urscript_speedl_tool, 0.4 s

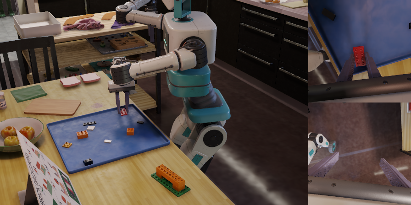R -30 705 2265, 0 100 0, -9 0 100, 128. L -174 903 1658, 0 100 0, -97 0 -26, 31. Base. Camera 1682, -1 46 89, 100 2 0

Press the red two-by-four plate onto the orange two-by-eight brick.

speedl(in_tool([0.000, 0.000, 0.000, 0.00, 0.00, 0.00]), a=5) # right
rq_move(0) # right
speedl(in_tool([0.052, 0.001, -0.097, 0.00, 0.00, 0.00]), a=5) # left
rq_move(214) # left
set_base([0.000, 0.000, 0.000])
